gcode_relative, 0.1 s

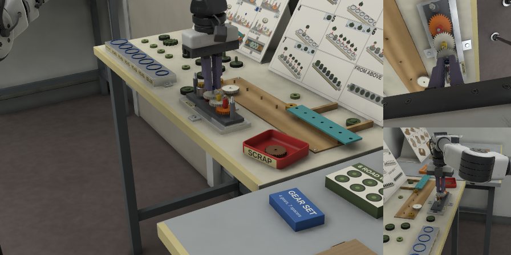R 685 53 73, 0 0 -100, -96 -28 0, 10. Camera 479 -1053 508, 13 89 -43, 98 -17 -6

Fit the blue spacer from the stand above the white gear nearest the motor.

G91 G1 X0.1 Y0.0 Z-1.5 A0.0 B0.0 C0.0 S6.8
